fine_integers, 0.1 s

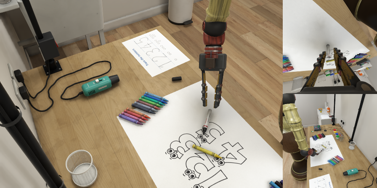R 436 17 56, -16 62 -77, -97 5 24, 30. Camera 455 703 835, 23 -62 -74, -95 -31 -4
43635,1653,5646,-17717,20339,8675,2971

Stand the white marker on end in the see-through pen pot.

43653,1653,5022,-17641,20348,8677,2974
